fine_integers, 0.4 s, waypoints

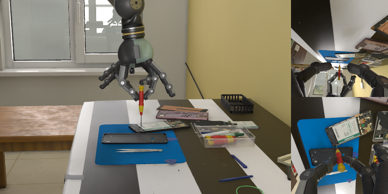R 360 40 808, 13 -4 -99, 99 4 12, 5, tips 0 -12 144, 23 78 145, 0 11 146, -23 78 145. L 348 270 788, 0 -71 -70, 100 0 0, 29, tips 0 24 129, 23 -102 129, 0 -23 131, -23 -103 129. Base. Camera 321 -1054 1051, 4 97 -22, 100 -4 0
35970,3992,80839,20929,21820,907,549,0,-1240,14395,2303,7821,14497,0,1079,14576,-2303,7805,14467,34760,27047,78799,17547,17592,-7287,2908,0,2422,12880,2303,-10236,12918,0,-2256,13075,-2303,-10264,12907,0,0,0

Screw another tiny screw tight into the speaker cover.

36051,3904,80589,20817,21978,920,0,0,723,13408,2303,7881,14453,0,-1803,12901,-2303,7830,14463,34819,27009,78809,17621,17699,-7228,2985,0,2410,12885,2303,-10162,13002,0,-2267,13067,-2303,-10256,12916,-4,0,-9
